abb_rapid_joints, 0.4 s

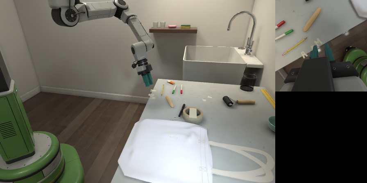R joints -19 96 128 105 -75 -30 -29, 712 -236 854, 12 -36 -93, -91 -42 4, 26. Torso joints 463. Camera 152 -1112 1327, 43 78 -45, 87 -49 -3
MoveAbsJ [-19.0,95.8,128.5,105.0,-74.6,-30.2,-29.4], vmax, fine, tool0;
g_MoveTo 25.6;
Set_torso [463.5];

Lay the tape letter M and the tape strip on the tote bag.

MoveAbsJ [-20.5,91.2,128.1,97.3,-79.8,-27.5,-11.1], vmax, fine, tool0;
Set_torso [464.6];
